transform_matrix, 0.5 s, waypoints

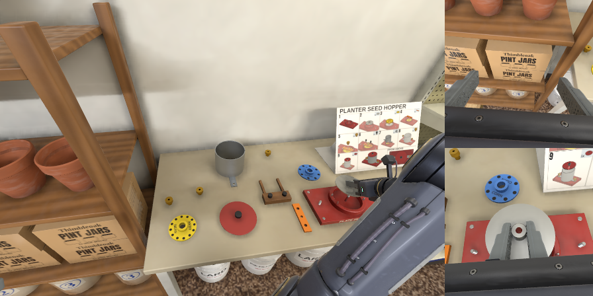R 292 -666 984, 71 -20 -67, -27 -96 0, 20. L 329 341 1138, 80 -17 -57, -24 -97 -4, 110. Base. Camera 48 -36 1548, 70 -31 -64, -41 -91 0
right matrix: 0.646 -0.269 0.715 0.292 -0.179 -0.963 -0.201 -0.666 0.742 0.002 -0.670 0.984; gripper: 0.020
left matrix: 0.545 -0.235 0.805 0.329 -0.169 -0.971 -0.169 0.341 0.821 -0.043 -0.569 1.138; gripper: 0.110
base: 0.000 0.000 0.000

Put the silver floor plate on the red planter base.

right matrix: 0.643 -0.280 0.713 0.282 -0.189 -0.960 -0.206 -0.677 0.742 -0.002 -0.670 0.953; gripper: 0.000
left matrix: 0.545 -0.234 0.805 0.329 -0.168 -0.971 -0.169 0.341 0.821 -0.043 -0.569 1.138
